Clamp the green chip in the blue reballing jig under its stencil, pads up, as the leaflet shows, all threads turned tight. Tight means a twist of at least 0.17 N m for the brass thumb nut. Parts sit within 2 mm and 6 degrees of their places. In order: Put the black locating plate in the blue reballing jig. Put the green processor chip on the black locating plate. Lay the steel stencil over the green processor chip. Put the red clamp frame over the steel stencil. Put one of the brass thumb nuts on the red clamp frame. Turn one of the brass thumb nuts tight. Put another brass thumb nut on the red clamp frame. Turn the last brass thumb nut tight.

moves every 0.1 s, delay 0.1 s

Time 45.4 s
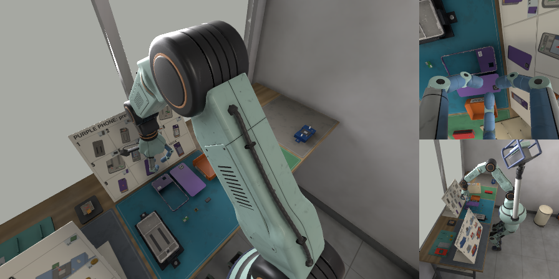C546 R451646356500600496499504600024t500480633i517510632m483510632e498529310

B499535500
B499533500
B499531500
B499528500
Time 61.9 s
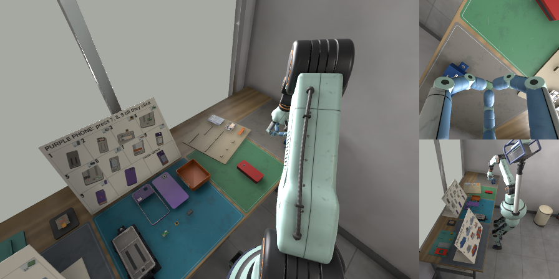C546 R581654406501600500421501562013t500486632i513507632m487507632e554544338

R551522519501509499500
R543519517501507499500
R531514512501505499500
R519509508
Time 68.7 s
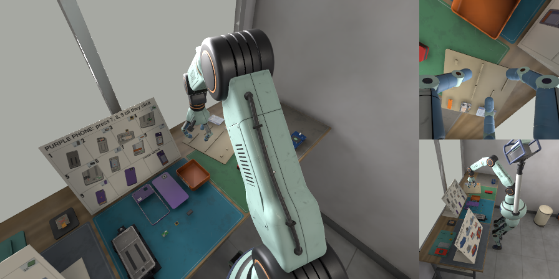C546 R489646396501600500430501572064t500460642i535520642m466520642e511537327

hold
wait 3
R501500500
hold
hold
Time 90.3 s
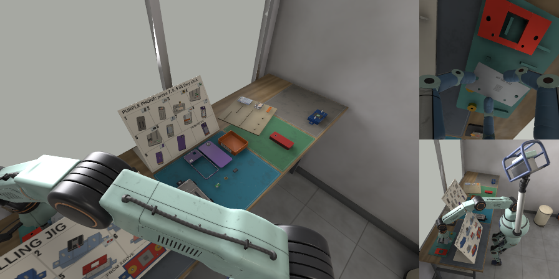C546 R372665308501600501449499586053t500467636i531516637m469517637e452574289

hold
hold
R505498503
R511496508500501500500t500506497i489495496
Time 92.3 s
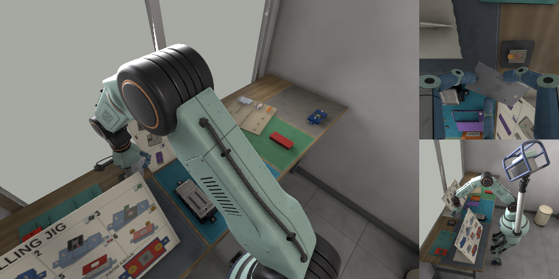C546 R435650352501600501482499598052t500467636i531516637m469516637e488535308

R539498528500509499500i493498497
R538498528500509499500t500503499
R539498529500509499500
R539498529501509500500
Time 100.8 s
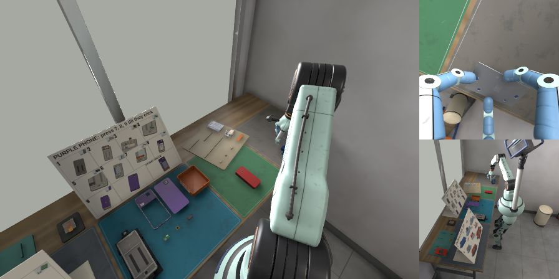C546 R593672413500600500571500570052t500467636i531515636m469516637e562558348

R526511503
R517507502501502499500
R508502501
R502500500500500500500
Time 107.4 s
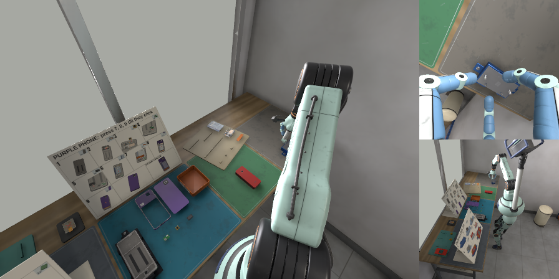C546 R591668411501600502562498579047t500467638i527515636m473515636e560554346

R443487493499480501500t500504495i500500498m500500498
R443490494500480500500t500504499i494497497m506496497
R442492494500480500500t500500501i499500500m501500500
R442494494499480501500t500501500i497498499m503498499
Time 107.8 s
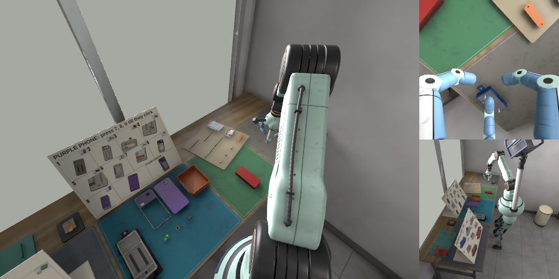C546 R566662408501600502535498593042t500469634i524514632m476514631e546544343

R441496493499479501500t500501498i502501501m497502501
R441496493500479501500m498501501
R441496494500479501500
R441496494500478500500
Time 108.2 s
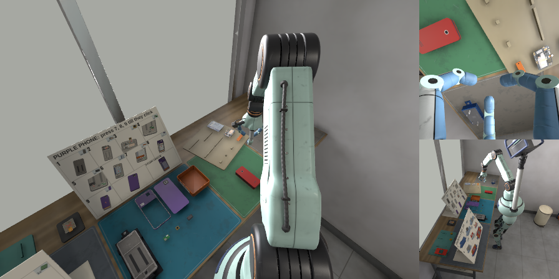C546 R543661406500600502509498600042t500470633i525514632m475515632e536541341

R441496494500478500500
R442496494500478501500
R446496494499480501500
R454496495499483500500
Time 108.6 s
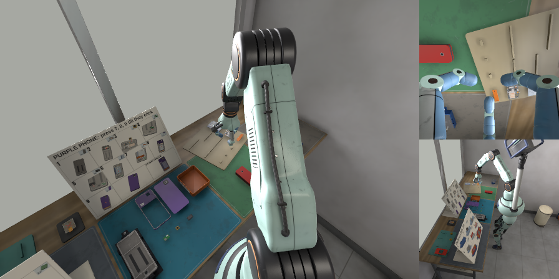C546 R518659403500600502475498597043t500470632i525514632m474515632e523539338

R465498496500487500500
R478499498500492501500
R490499499500496501500
hold
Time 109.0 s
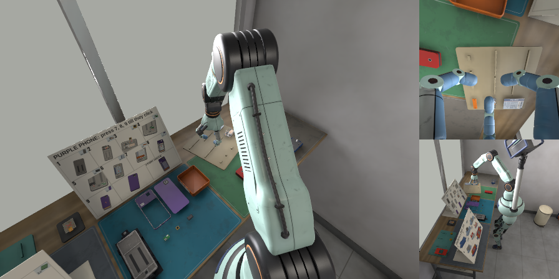C546 R501658401499600501456499590043t500470632i525514632m474515632e515539336

hold
hold
B500502500
B500505500
B500508500
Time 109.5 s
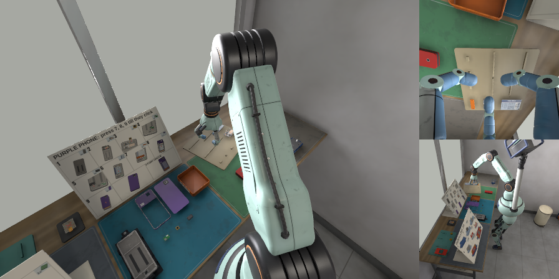C546 R501658401499600501455498590043t500470632i525514632m474515632e515539336

B500511500
B500514500
B500517500
B500520500
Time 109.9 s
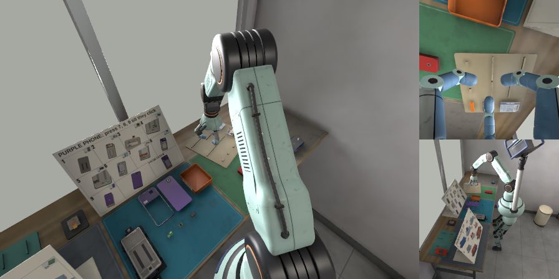C546 R501658401499600501456498590043t500470632i525514632m474515632e514539335

B499523500
B499525500
B500528501
B500530501
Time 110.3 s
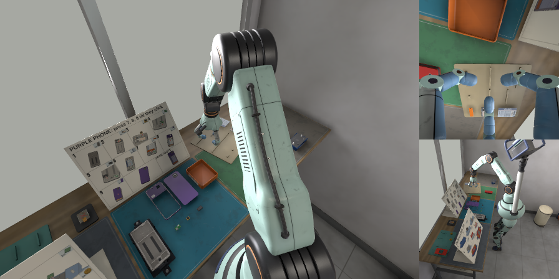C546 R501658401499600501456498590043t500470632i525514632m474515632e515539336

B500531500
B500533500
B499535500
B499537500
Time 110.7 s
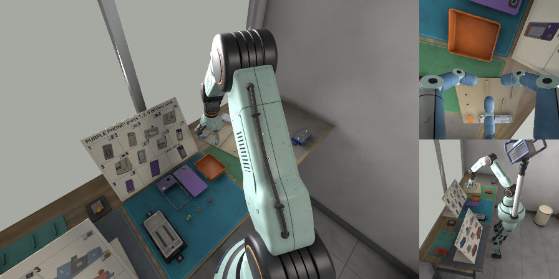C546 R501658401499600501456499590043t500470632i525514632m474515632e514539334

B500537500
B500538501
B500539501
B499539500
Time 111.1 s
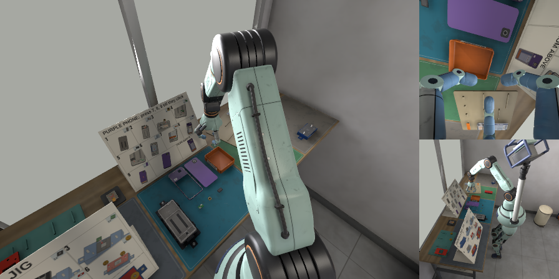C546 R501658401499600501456499590043t500470632i525514632m474515632e514539335

B499539500
B500539500
B500539500
B500538500
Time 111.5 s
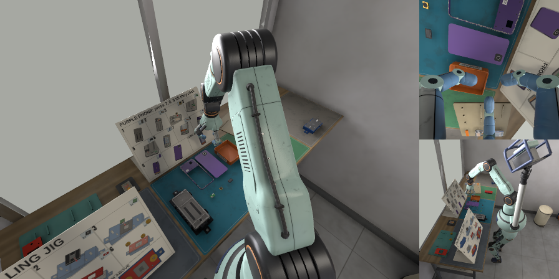C546 R501658401499600501456498590043t500470632i525514632m474515632e515539336

B499537501
B499536501
B500534500
B500532500
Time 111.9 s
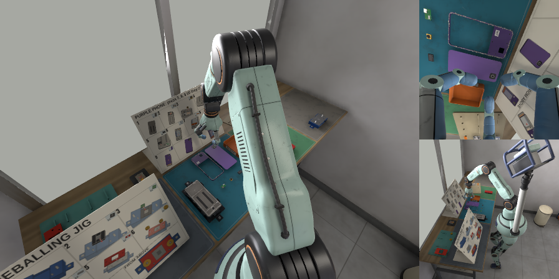C546 R501658401499600501456498590043t500470632i525514632m474515632e515539336

B500530500
B500528500
B499525500
B499523501
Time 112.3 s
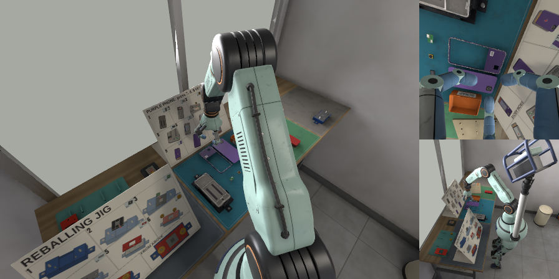C546 R501658401499600501456498590043t500470632i525514632m474515632e515539336

B500520501
B500518500
B500515500
B500512500
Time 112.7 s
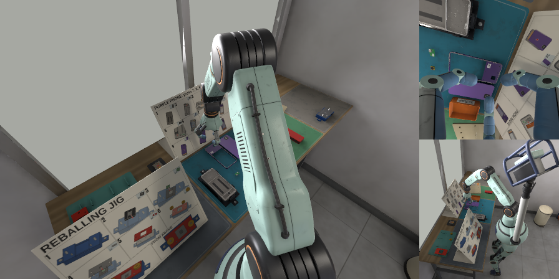C546 R501658401499600501456498590043t500470632i525514632m474515632e515539336

B500508500
B500505500
hold
hold
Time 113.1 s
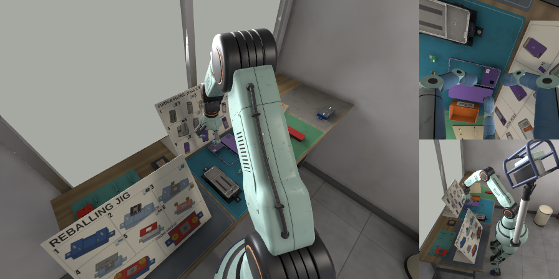C546 R501658401499600501456498590043t500470632i525514632m474515632e515539336

hold
R494496497500497500500
R486491492500494500500
R475484485500489500500
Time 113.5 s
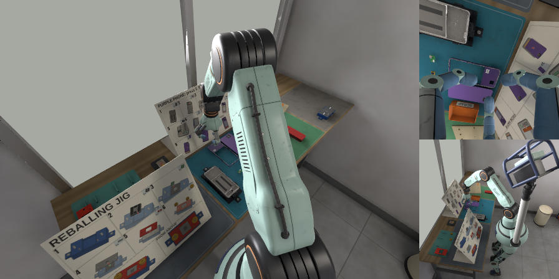C546 R500657400499600501454498589043t500470632i525514632m474515632e515538336

R465478480500484500500
R457473475500481499500
R452470472500479499500
R451472471499477500500
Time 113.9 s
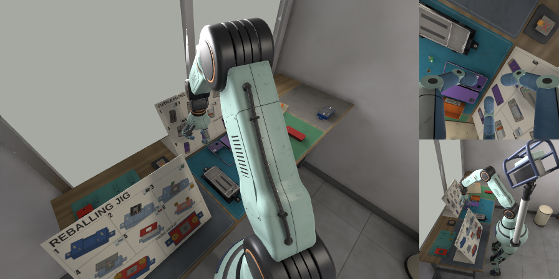C546 R486648392499600502436498577043t500470632i525514632m474515632e509532327

R449476471499476500500
R449487471499477500500
R447498470499477500500
R447509470499477500500
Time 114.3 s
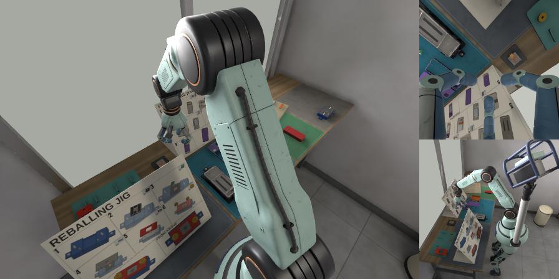C546 R464639380500600501414499550043t500470632i525514632m474515632e502528318

R447518470499477501500
R448523470500477501500
R448524469500477501500
R447524469500477501500
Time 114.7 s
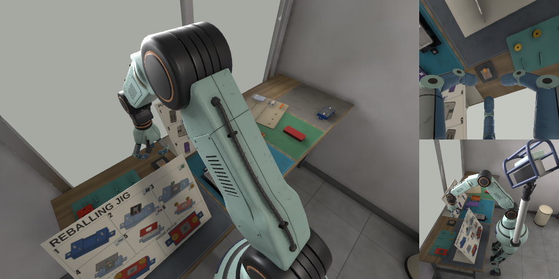C546 R442645366500600501402500517043t500470632i525514632m474515632e490532315

R448525470500478500500
R448525470499479500500
R448524470499479501500
R448525469500479501500
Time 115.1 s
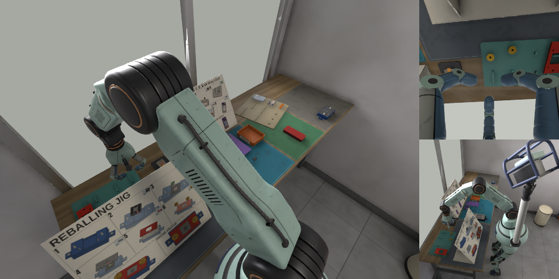C546 R419655353501600500401501484043t500470632i525514632m474515632e476542312

R449524470500480501500
R448524470500480501500
R449524471500481501500
R452523472500482501500
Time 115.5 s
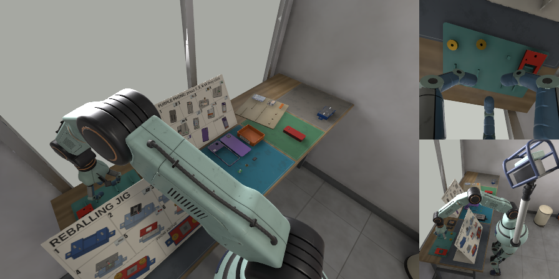C546 R396666340500600500411500454043t500470632i525514632m474515632e461557307

R460519477500485501500
R470514483500489501500
R481509490500493501500
R491504495
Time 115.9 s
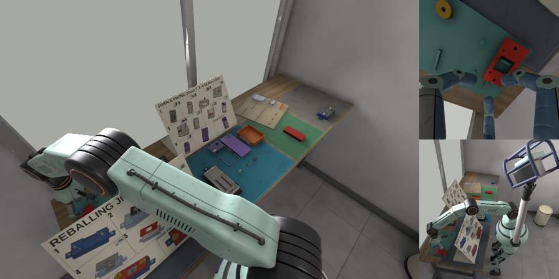C546 R379674329501600500424500435043t500470632i525514632m474515632e451574302

hold
hold
hold
hold
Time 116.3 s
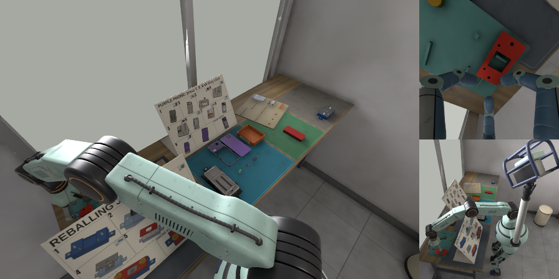C546 R376675328500600500426500433043t500470632i525514632m474515632e450576301

R500505501
R500511501
R500518502
R500523502
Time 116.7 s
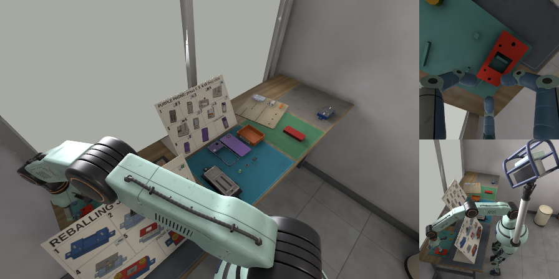C546 R376677328500600500425500433043t500470632i525514632m474515632e450578302

R500522502
R500518501
R500511500500501500500
R500506500
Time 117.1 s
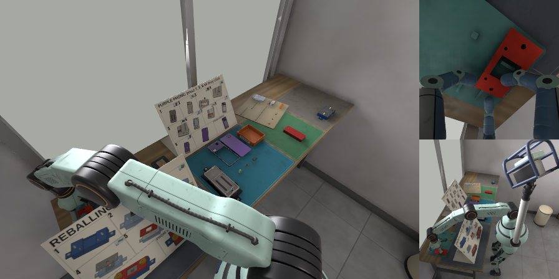C546 R376686329500600500425500433043t500470632i525514632m474515632e449584302

R499502500500500500500
hold
Ri501501500
hold
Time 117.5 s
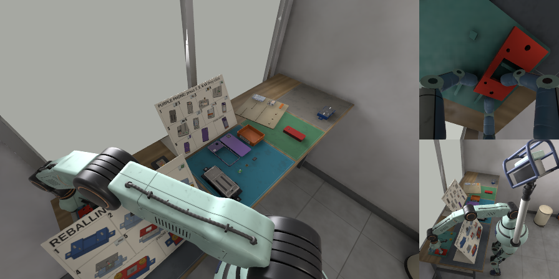C546 R376688329500600500425500434043t500470632i525515632m474515632e448586302

hold
Rt500506500i496498500m504498500
hold
Rm504498500
Rt500499500i499500500m501500500
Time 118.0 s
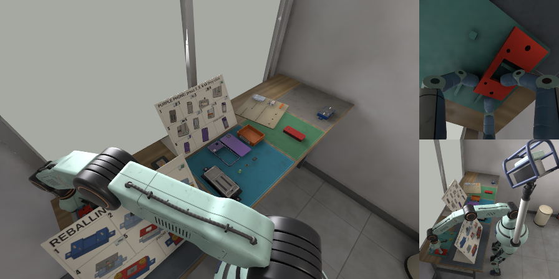C546 R376688329500600500425500434038t500474632i524514633m476514633e448586302

Rt500502498i494497497m506497497
Rt500507496i489494493m511493493
Rt500510495i485491491m515492491
R500499500i486492492m513493492
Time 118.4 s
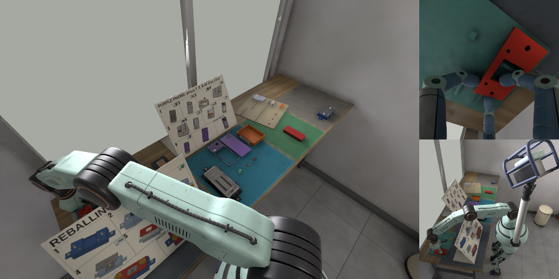C546 R376688329500600500425500434036t500475632i523513632m478513632e448586302

R500497500i487493493m513494493
R500492500i487495493
R501488500
R501483500t500506497
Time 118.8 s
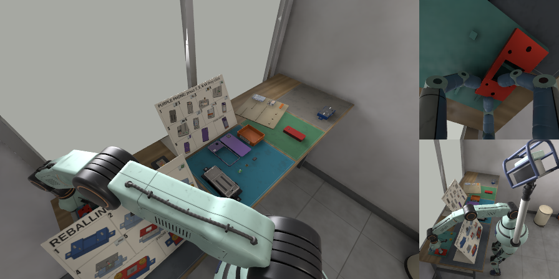C546 R376687329500600500425500434032t500477631i523511631m478511631e449585302

R500479499i486496493
R500482499
R500488500499500499500
Rm514495493
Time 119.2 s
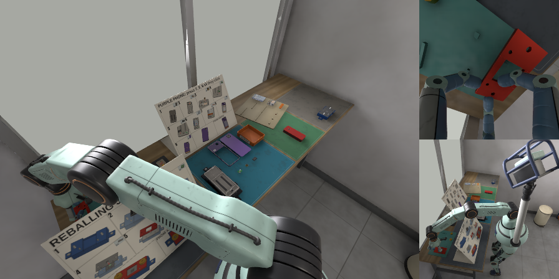C546 R376679329500600500425500434032t500478631i522511631m478511631e449579302

R500498500
hold
Ri486496493
R501499501
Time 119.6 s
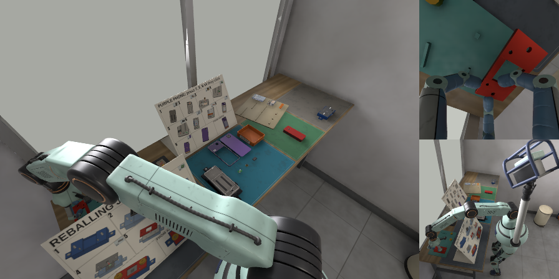C546 R376677329501600499425500434032t500478631i522511631m478511631e450579302

R505497504500501500500
R512495507500502500500
R523491513500503500500
R532488520500504500500i486497493
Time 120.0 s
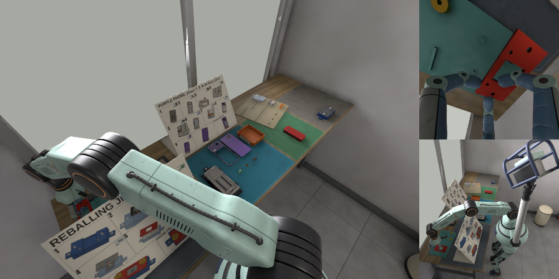C546 R380676331501600499424500435032t500478631i522511631m478511631e451575303

R539487524500506500500
R543488526500507500500m515496493
R546489527500507499500
R547490527500507499500m515496492
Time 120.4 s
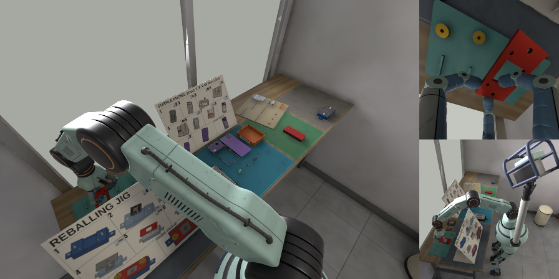C546 R397671342500600500418499443032t500478630i522512631m478511631e460561308

R546491528500508499500t500505498
R545491528500509499500
R546491528500509499500
R545491527500508499500
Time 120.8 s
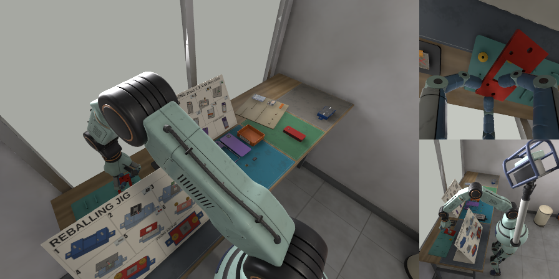C546 R420666355500600500411500455032t500478631i522512631m478512631e473548316

R545491527500509499500i485496493
R546491527500510500500
R546491528500510500500
R546491528499510499500i485496492
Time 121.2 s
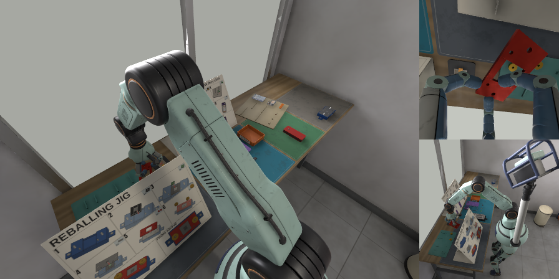C546 R438663366499600500406499466032t500478631i522512632m478512631e481543320

R546492528500510499500t500504498m516496492
R545493527500510499500
R546493528500510499500
R547494528500510499500
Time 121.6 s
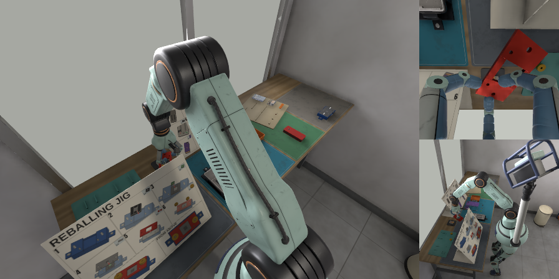C546 R458660378500600499402500481032t500478631i522512632m478512632e492539325

R546496528500511500500
R546497528500511500500
R542499525500509499500m516496491
R537500522500508499500
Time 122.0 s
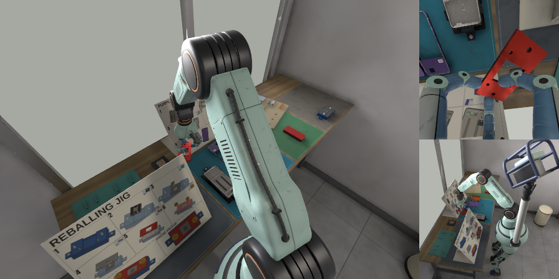C546 R478658390499600499400499497032t500478631i522512632m478512632e503538331

R528500516500506499500i484497491
R518499511501504499500m515496492
R508499505501502500500
hold
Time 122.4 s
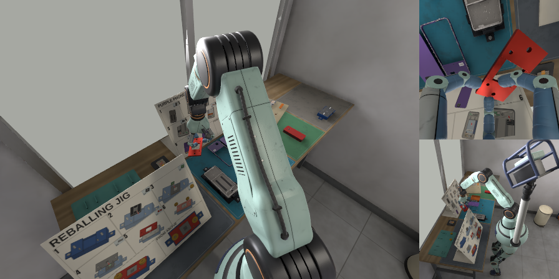C546 R488658396500600499400500505032t500478631i522512631m478512631e508539334

hold
Rt500503498
B500499500
R500500500 B499496500
B499493500
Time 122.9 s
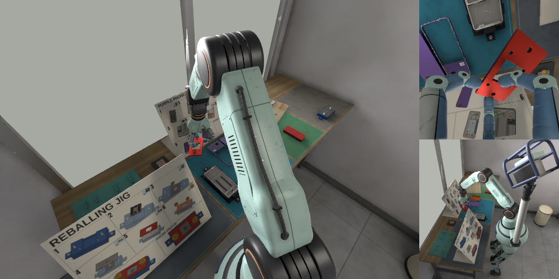C546 R488658396500600499400500505032t500478631i522512631m478512631e509539335

B499490500
B498488500
B497486500
B497483500
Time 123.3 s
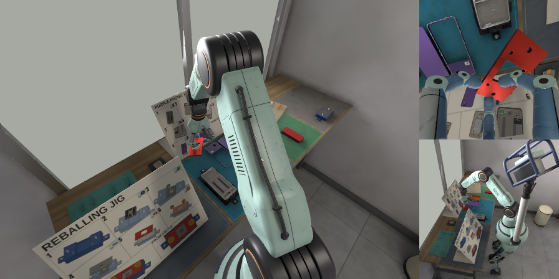C546 R489658396500600499400500505032t500478631i522512631m478512631e508539334

Rt500503499 B497480500
B497478500
B496476500
B496474499
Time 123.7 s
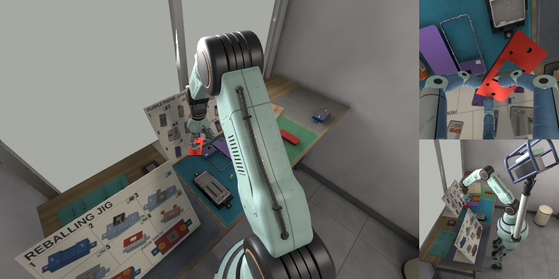C546 R488658396500600499400500505032t500478631i522512631m478512631e508539334

B495472499
B495470500
B495468500
Rm516497492 B495466500
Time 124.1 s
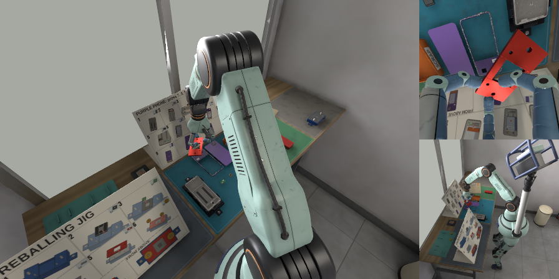C546 R488658396500600499400500505032t500478631i522512631m478512631e507539334

B494465500
B494464500
Ri484498491 B494463499
B494461499
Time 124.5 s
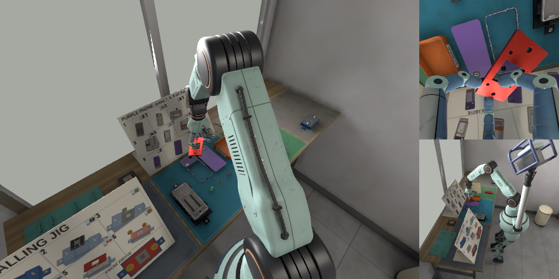C546 R488658397500600499400500505032t500478631i522512631m478512631e507539334

B494461500
Ri484498492 B493460500
B493460500
B494460500
